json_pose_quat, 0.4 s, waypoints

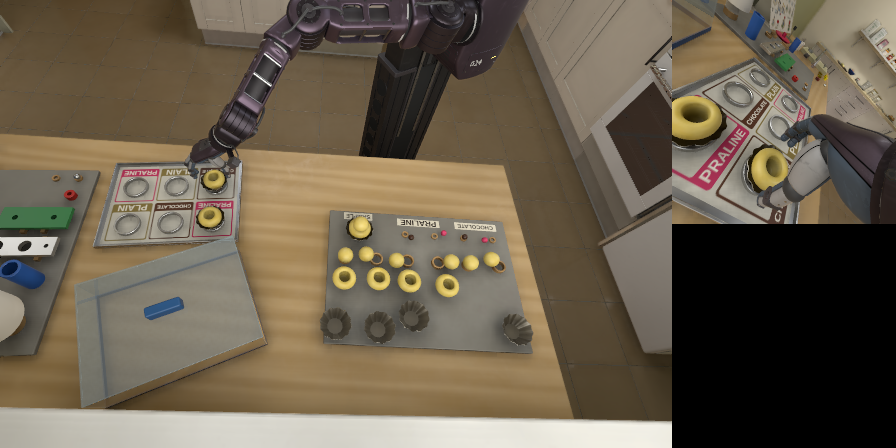R 43 -766 60, 0 0 -100, -49 -87 0, 68, tips 12 -1 104, 20 79 105, 5 79 105, -8 35 53, -18 33 48. Base. Camera 628 -788 770, -39 29 -87, 48 87 7
{"arm": {"position": [0.043, -0.766, 0.060], "rotation": [0.001, 0.968, -0.251, 0.000], "gripper": 0.068, "thumb": [0.012, -0.001, 0.104], "index": [0.020, 0.079, 0.105], "middle": [0.005, 0.079, 0.105], "ring": [-0.008, 0.035, 0.053], "little": [-0.018, 0.033, 0.048]}, "base": [0.000, 0.000, 0.000]}

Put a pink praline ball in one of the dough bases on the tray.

{"arm": {"position": [0.043, -0.765, 0.087], "rotation": [0.001, 0.968, -0.251, -0.001], "thumb": [0.013, -0.001, 0.104], "middle": [0.005, 0.078, 0.105], "ring": [-0.008, 0.035, 0.054], "little": [-0.018, 0.033, 0.050]}}
